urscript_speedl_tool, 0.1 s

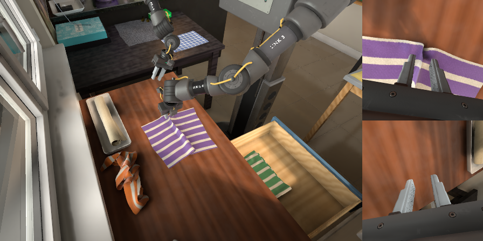R -144 695 916, -46 85 -27, -75 -53 -40, 30. L -70 775 704, -12 96 25, 89 -1 46, 26. Camera 1606, -1 76 65, 100 1 0

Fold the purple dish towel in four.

speedl(in_tool([0.030, 0.005, 0.010, 0.12, 0.03, -0.03]), a=5) # right
rq_move(185) # right
speedl(in_tool([-0.004, 0.002, -0.056, 0.00, 0.00, 0.00]), a=5) # left
rq_move(190) # left
